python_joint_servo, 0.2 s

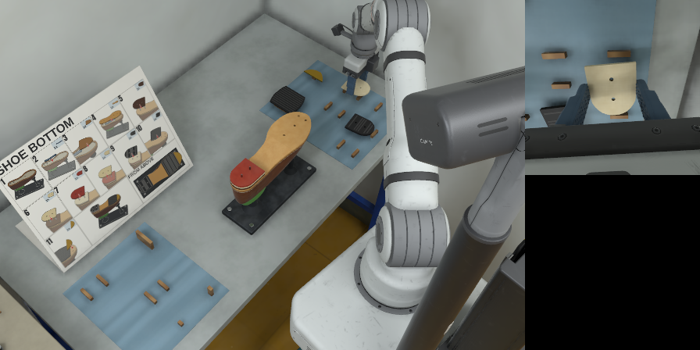R joints 42 60 74 0 46 -53, 550 -442 56, 0 0 -100, 19 -98 0, 57. Torso joints 531. Base. Camera -173 576 1272, 44 -40 -80, -67 -74 1
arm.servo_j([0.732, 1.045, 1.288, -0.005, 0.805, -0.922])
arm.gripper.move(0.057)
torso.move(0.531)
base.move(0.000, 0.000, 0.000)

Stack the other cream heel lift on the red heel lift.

arm.servo_j([0.712, 0.924, 1.380, -0.006, 0.837, -0.776])
arm.gripper.move(0.050)
